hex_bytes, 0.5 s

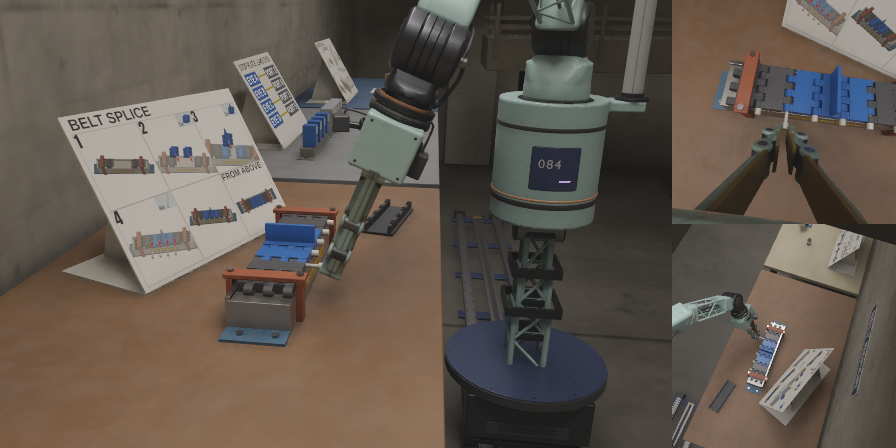R 1 371 907, -36 93 6, 15 0 99, 9. Base. Camera 433, 0 32 95, 100 0 0

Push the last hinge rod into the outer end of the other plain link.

8D57F8853800800800FFF800800800
